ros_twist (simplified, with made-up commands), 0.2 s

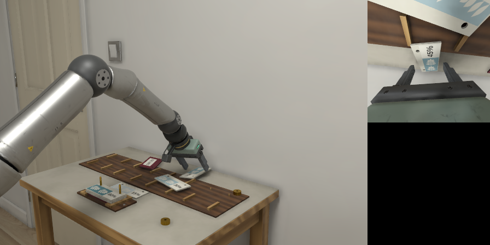R 795 61 31, 56 -2 -83, -14 98 -12, 75. Base. Camera -134 -690 466, 74 64 -22, 65 -76 -1

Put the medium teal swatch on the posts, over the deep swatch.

twist: {linear: {x: 0.010, y: -0.001, z: -0.034}, angular: {x: -0.02, y: 0.01, z: -0.01}}
gripper: {position: 0.075}
cmd_vel: {linear: {x: 0.000, y: 0.000}, angular: {z: 0.00}}
